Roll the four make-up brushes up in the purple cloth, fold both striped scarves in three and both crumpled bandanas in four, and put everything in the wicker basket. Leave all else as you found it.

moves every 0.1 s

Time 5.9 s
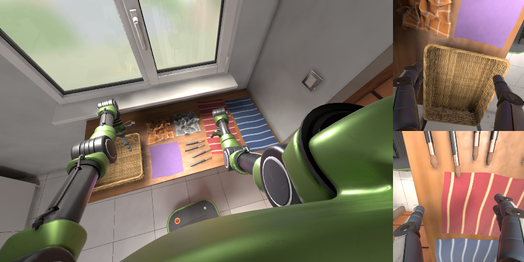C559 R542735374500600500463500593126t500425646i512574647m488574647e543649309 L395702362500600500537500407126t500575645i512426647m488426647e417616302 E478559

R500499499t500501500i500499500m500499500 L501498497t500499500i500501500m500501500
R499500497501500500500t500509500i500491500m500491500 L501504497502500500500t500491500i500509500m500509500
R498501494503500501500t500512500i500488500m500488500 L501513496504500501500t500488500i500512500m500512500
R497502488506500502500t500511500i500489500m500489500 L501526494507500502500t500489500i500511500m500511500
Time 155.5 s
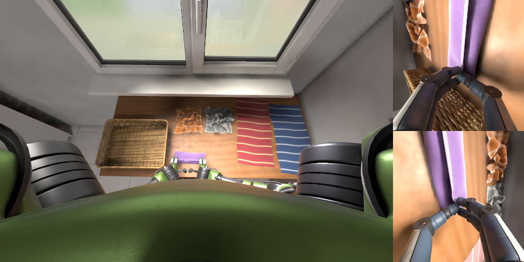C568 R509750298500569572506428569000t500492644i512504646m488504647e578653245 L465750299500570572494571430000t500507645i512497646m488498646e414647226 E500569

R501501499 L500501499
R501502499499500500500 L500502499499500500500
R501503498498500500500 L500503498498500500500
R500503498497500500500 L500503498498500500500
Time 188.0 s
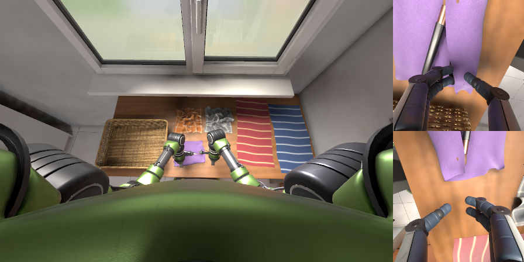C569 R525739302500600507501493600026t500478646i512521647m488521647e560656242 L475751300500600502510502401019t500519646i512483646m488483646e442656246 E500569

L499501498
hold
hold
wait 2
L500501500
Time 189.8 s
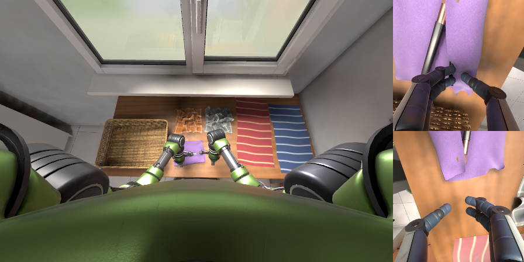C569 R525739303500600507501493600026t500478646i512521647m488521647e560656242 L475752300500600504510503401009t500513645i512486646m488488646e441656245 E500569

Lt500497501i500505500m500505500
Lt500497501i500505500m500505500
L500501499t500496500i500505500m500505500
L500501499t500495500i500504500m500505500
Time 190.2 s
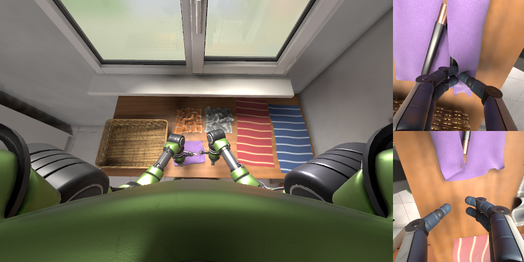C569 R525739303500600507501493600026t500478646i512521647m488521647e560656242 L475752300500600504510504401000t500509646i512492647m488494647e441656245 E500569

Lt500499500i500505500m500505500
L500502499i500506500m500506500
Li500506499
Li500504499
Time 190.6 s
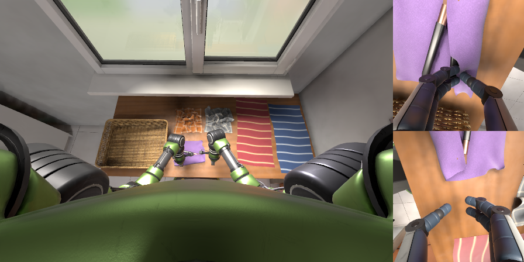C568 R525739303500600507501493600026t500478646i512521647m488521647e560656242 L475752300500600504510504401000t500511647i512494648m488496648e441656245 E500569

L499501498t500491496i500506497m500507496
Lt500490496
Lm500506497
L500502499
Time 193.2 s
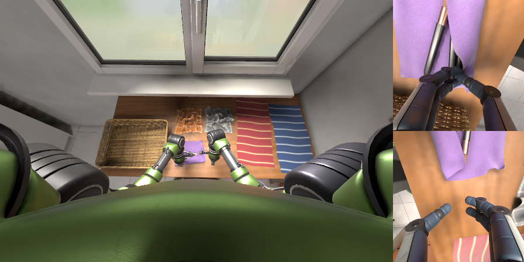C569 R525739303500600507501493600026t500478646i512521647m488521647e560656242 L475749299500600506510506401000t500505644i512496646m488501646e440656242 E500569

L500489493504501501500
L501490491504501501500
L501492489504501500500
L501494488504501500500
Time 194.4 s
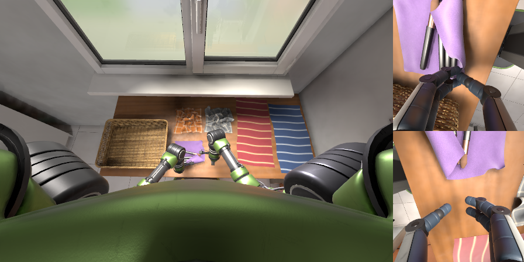C568 R525739303500600507501493600026t500478646i512521647m488521647e560656242 L475745290500598518506518402000t500505644i512496646m488501646e430653232 E500569

hold
hold
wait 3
R498500500 L500500497501500500500
R497500501499500500500 L500501495502500500500
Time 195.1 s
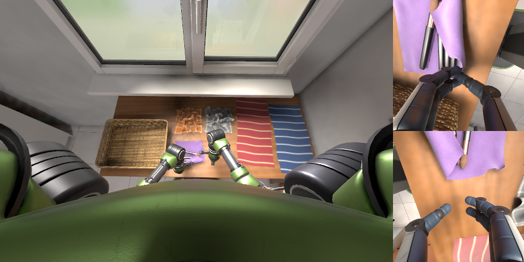C568 R525739303500600507501493600026t500478646i512521647m488521647e560656242 L475745290500598518506518402000t500505644i512496646m488501646e430653232 E500569

R495500502 L500502492503500500500
R493501503498500500500 L501503490505500500500
R492501503497500500500 L501504488506500500500
R491501504 L501505487506500500500
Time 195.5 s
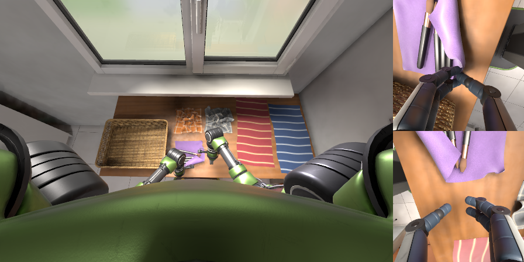C568 R523739304500600504501496600026t500478646i512521647m488521647e559656245 L475746287499597523506523403000t500505644i512496646m488501646e426652230 E500569

R491501504498500500500 L501505487507500499500
R491501503 L500506487507500499500
R490501504499500500500 L500508487508500500500
R490501503499500500500 L500509489508500500500
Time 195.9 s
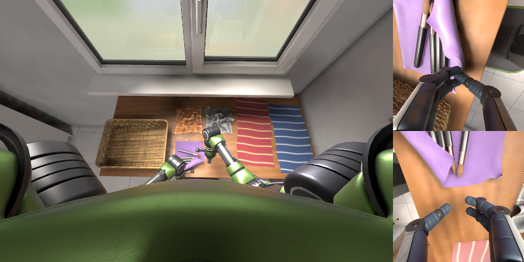C568 R519739305500600503501497600026t500478646i512521647m488521647e558656248 L476748283499595532507532405000t500505644i512496646m488501646e420650229 E500569

R490501502498500500500 L500510489507500500500
R490501502 L501510491507500499500
R490501502 L501510491507500499500
R491501501499500500500 L500510492507500499500
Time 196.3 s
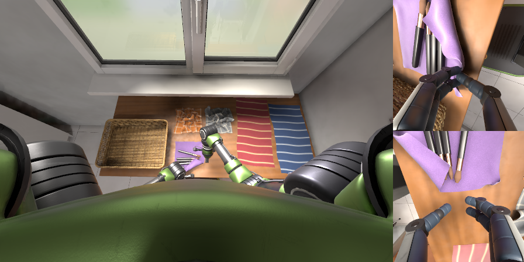C569 R516740306501600501501499600026t500478646i512521647m488521647e556656252 L476752280500592540507540408000t500505644i512496646m488501646e415649232 E500569

R493500501 L500508494505500500500
R494500500499500501500 L500506496504500500500
L501504497
hold
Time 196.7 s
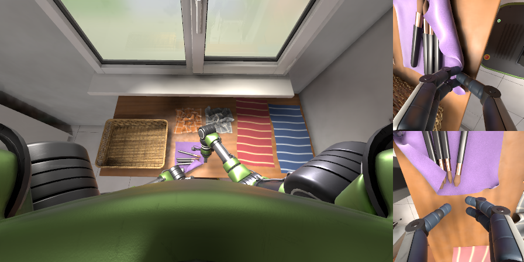C569 R514740306500600500501500600026t500478646i512521647m488521647e555656253 L476754279500590544507544410000t500505644i512496646m488501646e412649235 E500569

hold
hold
hold
R498500499
R494501498
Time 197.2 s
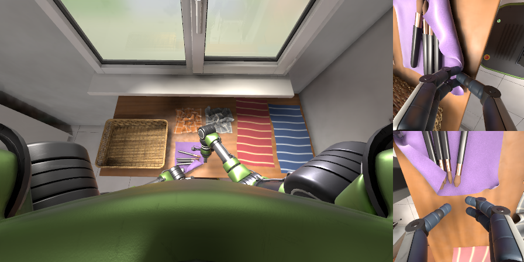C568 R514740306500600500501500600026t500478646i512521647m488521647e555656253 L476754279500590544507544410000t500505644i512496646m488501646e412649235 E500569

R490501496
R486502494
R484503492
R482504491
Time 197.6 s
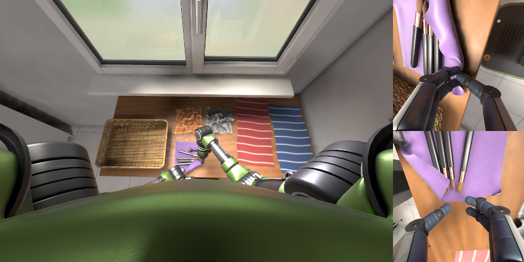C569 R509741304500600500501500600026t500478646i512521647m488521647e554656254 L476754279500590544507544410000t500505644i512496646m488501646e412649235 E500569

R483505491
R483506491
R484508491
R486508491
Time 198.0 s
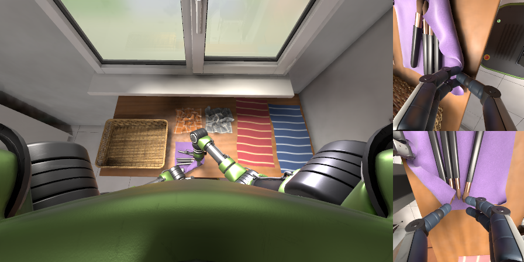C568 R503744301500600500501500600026t500478646i512521647m488521647e553656256 L476754279500590544507544410000t500505644i512496646m488501646e412649235 E500569

R489507492
R492506493
hold
hold
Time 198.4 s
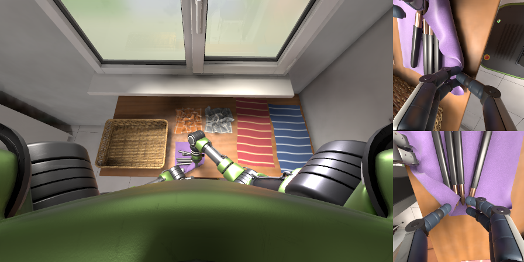C568 R500745299500600500501500600026t500478646i512521647m488521647e552656257 L476754279500590544507544410000t500505644i512496646m488501646e412649235 E500569

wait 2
R499501499t500502499i500498499m500497499
R498502499t500509497i500493498m500492498
R497504498t500502499i500498499m500498499
R496505498501500500500t500508497i500494498m500493498
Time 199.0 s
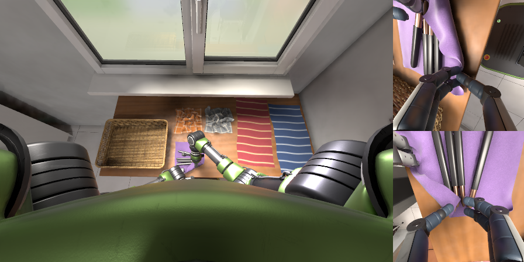C568 R499746299500600500501500600016t500483644i512517645m488516646e552656257 L476754279500590544507544410000t500505644i512496646m488501646e412649235 E500569

R495507497t500499502i500500501m500500501
R495508497502500500500t500503500i500498500m500497500
R496508497t500510497i500492498m500491498
R498508498502500500500t500498501i500501501m500502501
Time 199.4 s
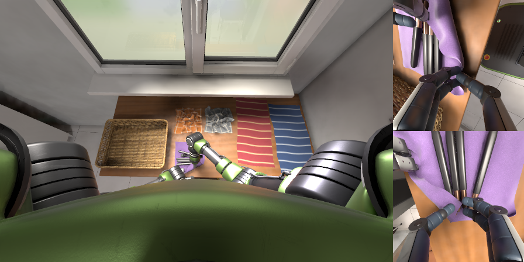C569 R498749299500600502501498600009t500487643i512514645m488513645e551656258 L476754279500590544507544410000t500505644i512496646m488501646e412649235 E500569

R499507498m500504501
R499505498
R499503499501500500500
R500501499
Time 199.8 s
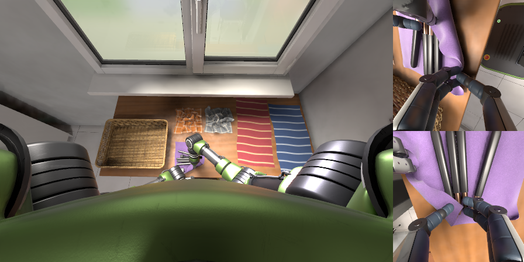C568 R497751298500600503501497600016t500483645i512516646m488516646e550656258 L476754279500590544507544410000t500505644i512496646m488501646e412649235 E500569

hold
hold
hold
R500501499
R500502499
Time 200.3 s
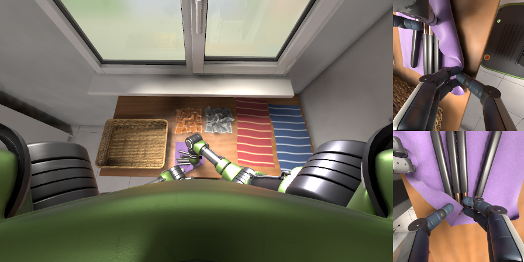C568 R497751298500600503501497600017t500482645i512516647m488516646e550656258 L476754279500590544507544410000t500505644i512496646m488501646e412649235 E500569

R500502500
R501502500
R501502500
hold
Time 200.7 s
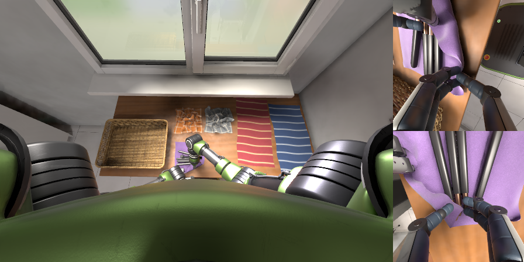C568 R497752298500600503501497600017t500482645i512516646m488516646e550656258 L476754279500590544507544410000t500505644i512496646m488501646e412649235 E500569

R500501500
hold
hold
hold
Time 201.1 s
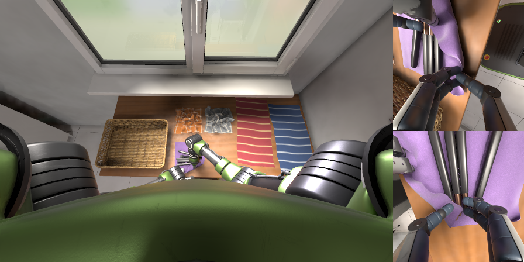C568 R497752298500600503501497600017t500482645i512516646m488516646e550656259 L476754279500590544507544410000t500505644i512496646m488501646e412649235 E500569

Rt500505500i500496500m500496500
hold
Ri500496500m500496500
Rt500505500i500496500m500496500
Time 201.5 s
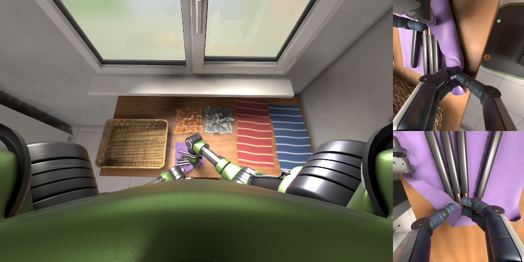C568 R497752298500600503501497600009t500487645i512513646m488513646e550656259 L476754279500590544507544410000t500505644i512496646m488501646e412649235 E500569

R501501500t500504500i500496500m500496500
R501502500t500504500i500496500m500496500
Rt500504500i500496500m500496500
Rt500504500i500495500m500496500
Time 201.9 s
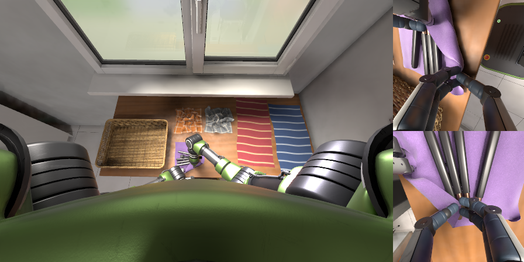C568 R497752298500600503501497600000t500492645i512509647m488507646e550656259 L476754279500590544507544410000t500505644i512496646m488501646e412649235 E500569

R501501499t500504500i500499500m500496500
Rt500504501i500501500m500497501
R500501499t500504500m500497501
R500501499t500505500m500496501
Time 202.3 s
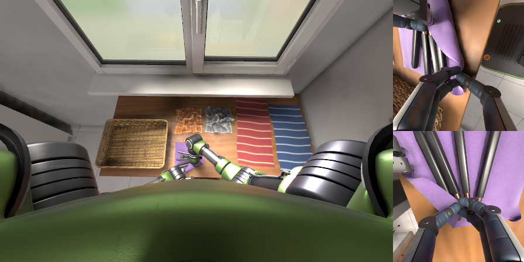C568 R497752298500600503501497600000t500495646i512509647m488504647e550656259 L476754279500590544507544410000t500505644i512496646m488501646e412649235 E500569

Rt500508496i500493498m500495498
hold
R501502500
Rt500506497
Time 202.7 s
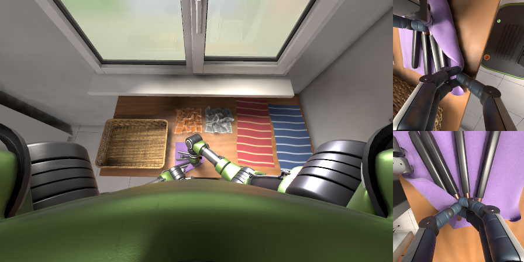C568 R497752298500600504501496600000t500497645i512507647m488503647e550656259 L476754279500590544507544410000t500505644i512496646m488501646e412649235 E500569

Rm500495498
R501501499
hold
hold
R501502499
hold
hold
hold
R501501499
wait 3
R501499499t500504498i500496498m500498498
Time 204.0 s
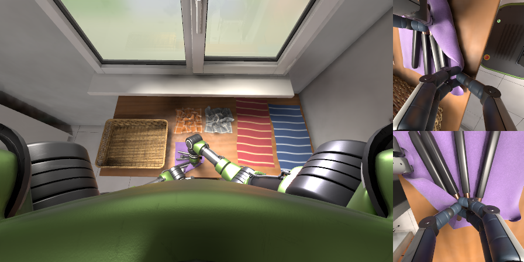C568 R497752298500600504501496600000t500497645i512507647m488503647e550656259 L476754279500590544507544410000t500505644i512496646m488501646e412649235 E500569

R501496499t500491500i500507500m500510500
R500491499t500476501i500519501m500521501
R500487500t500472501i500525501m500525501
R498485501500501500500t500478500i500520500m500522500
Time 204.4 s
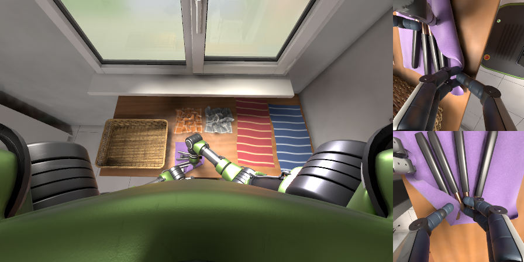C569 R497750298500600504501496600027t500477646i512522647m488520647e551656258 L476754279500590544507544410000t500505644i512496646m488501646e412649235 E500569

R497485502499502500500
R493486505
R490487508499502500500
R488490510499502501500
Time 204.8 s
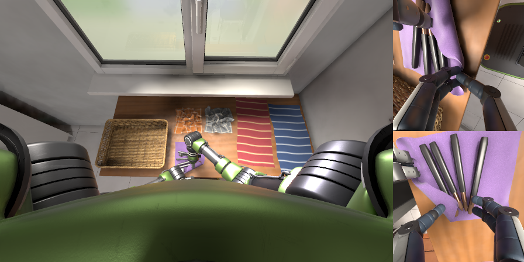C568 R495745300500600503503497600050t500466646i512533647m488533647e550656258 L476754279500590544507544410000t500505644i512496646m488501646e412649235 E500569

R488494511499503500500
R488497511499503500500
R488499511499503500500
R487499511499503500500
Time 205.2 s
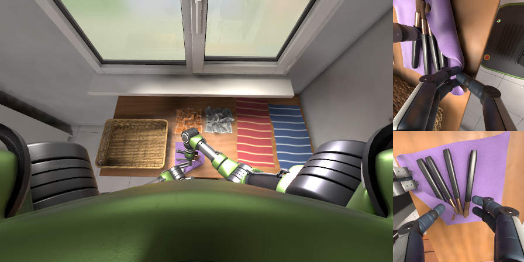C569 R491744304500600501506499600050t500466646i512533647m488533647e547656262 L476754279500590544507544410000t500505644i512496646m488501646e412649235 E500569

R488499510499503500500
R490499508
R493500506499502501500
R496500503
